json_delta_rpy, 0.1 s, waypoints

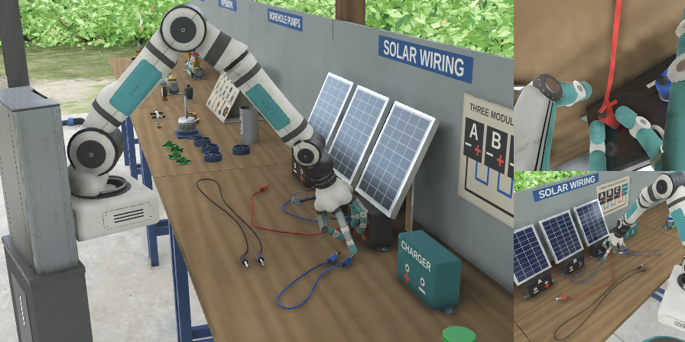R 604 -284 46, 41 -12 -90, 87 -25 43, 37, tips 0 -27 147, 107 -35 134, 17 20 146, -17 19 147, -108 -35 134. Base. Camera -404 -1512 719, 49 82 -31, 85 -52 -3

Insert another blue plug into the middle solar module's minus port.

{"arm": {"position": {"x": -13.1, "y": 3.4, "z": 4.9}, "rotation": {"roll": 0.1, "pitch": 0.2, "yaw": -0.1}, "grip": 0.26, "thumb": {"thumb_x": 0.0, "thumb_y": -1.4, "thumb_z": 0.3}, "index": {"index_x": 5.7, "index_y": -1.6, "index_z": -5.5}, "middle": {"middle_x": 0.0, "middle_y": 3.0, "middle_z": 0.0}, "ring": {"ring_x": 1.0, "ring_y": 4.0, "ring_z": 0.0}, "little": {"little_x": -5.1, "little_y": -1.5, "little_z": -4.8}}, "base": {"forward": -0.3, "left": 0.4, "turn_left": 0.0}}
